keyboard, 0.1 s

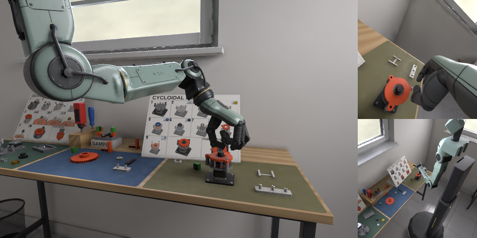R 146 202 607, 0 100 0, 93 0 -37, 3, tips 22 40 129, 24 73 131, 8 52 90, -13 48 80. Base. Camera 1096, 0 17 99, 100 1 0

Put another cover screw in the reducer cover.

> d8 s4 q2 index -2 2 0
